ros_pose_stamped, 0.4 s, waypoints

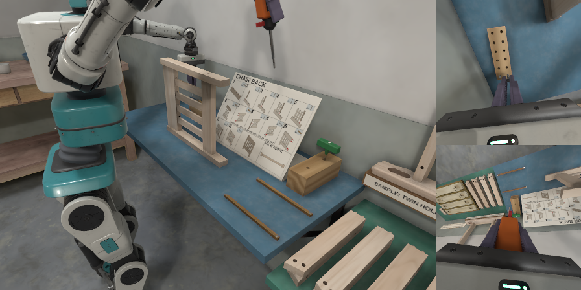R 463 -337 519, 41 -13 -90, 13 99 -8, 42. L 508 431 129, 0 0 -100, -100 -10 0, 8. Base. Camera 101 -909 563, 33 81 -49, 93 -38 1
right_pose: {position: {x: 0.4631, y: -0.3367, z: 0.5192}, orientation: {x: 0.054, y: 0.974, z: -0.055, w: 0.212}}
right_gripper: {position: 0.0418}
left_pose: {position: {x: 0.5083, y: 0.4310, z: 0.1292}, orientation: {x: 0.741, y: -0.671, z: 0.001, w: 0.000}}
left_gripper: {position: 0.0084}
base: {forward: 0.0000, left: 0.0000, turn_left: 0.000}

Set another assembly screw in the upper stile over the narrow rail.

right_pose: {position: {x: 0.4625, y: -0.3367, z: 0.5203}, orientation: {x: 0.054, y: 0.974, z: -0.055, w: 0.212}}
right_gripper: {position: 0.0318}
left_pose: {position: {x: 0.4830, y: 0.3015, z: 0.2180}, orientation: {x: 0.742, y: -0.671, z: 0.000, w: 0.001}}
left_gripper: {position: 0.0000}
